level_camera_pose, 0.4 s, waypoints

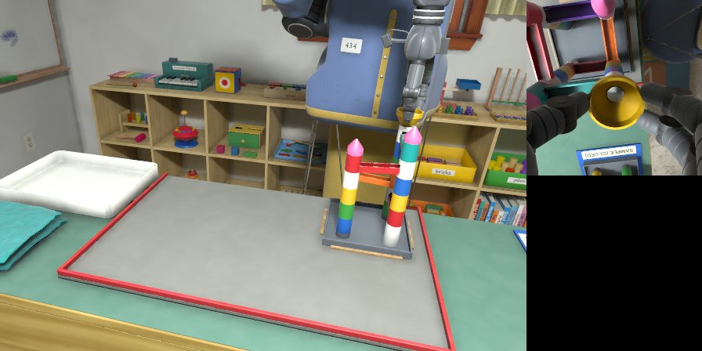R 340 236 836, 2 100 1, 43 -1 90, 47, tips 0 -35 176, 15 35 178, -15 34 178. Base. Camera 548, 1 44 90, 100 -3 0
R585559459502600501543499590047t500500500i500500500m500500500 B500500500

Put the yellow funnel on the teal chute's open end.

R585562459502600501543499590032t500526491i500480495m500479495
